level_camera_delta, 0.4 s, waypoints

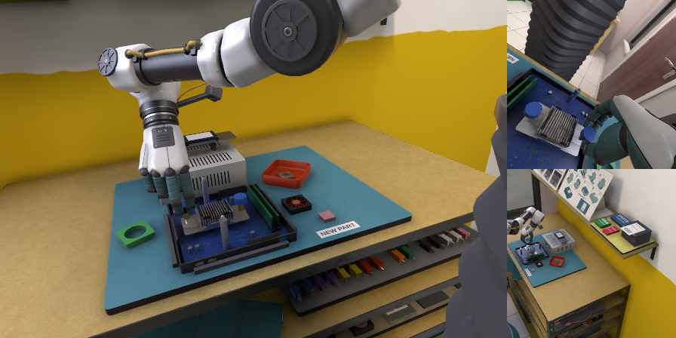R -142 278 472, 0 100 0, 24 0 -97, 17, tips 14 30 124, 24 62 125, 6 62 125, -10 43 56, -22 42 51. Base. Camera 356, -3 42 91, 100 7 0

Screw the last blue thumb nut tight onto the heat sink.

R501504499500500500486t502516495i498491497m501495498r500500500l501499500 B500500500
